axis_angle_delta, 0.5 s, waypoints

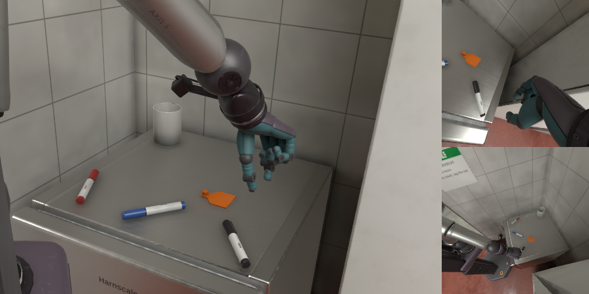R 223 -428 175, -13 -7 -99, 56 -83 -2, 20, tips 15 22 124, 15 70 125, 6 43 73, -10 40 65, -21 39 59. Camera -390 -108 543, 84 -34 -42, -34 -94 6

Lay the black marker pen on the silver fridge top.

position: 5.5 1.4 -12.5; rotation: -0.07 0.15 -0.99 38.6; gripper: 2.3; thumb: 0.0 -0.1 0.0; index: 0.0 0.3 0.0; middle: 0.0 0.0 0.2; ring: 0.0 0.1 0.1; little: 0.0 0.0 0.1
